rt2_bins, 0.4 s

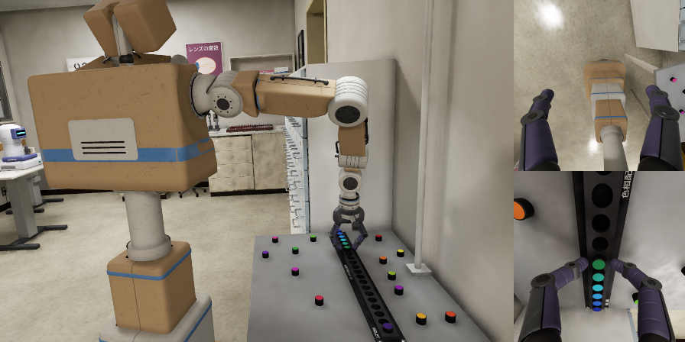R 231 -561 30, 18 5 -98, -26 97 0, 29, tips 0 -24 145, 0 22 146. L 407 48 330, 0 0 -100, 0 -100 0, 126, tips 0 75 146, 0 -74 147. Base. Camera -816 -608 523, 93 29 -22, 29 -96 -6

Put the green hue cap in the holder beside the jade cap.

0 128 129 138 128 128 128 190 128 129 128 128 127 128 128 128 128 128 128 128 0 128 128 128 128 128 128 128 128 128
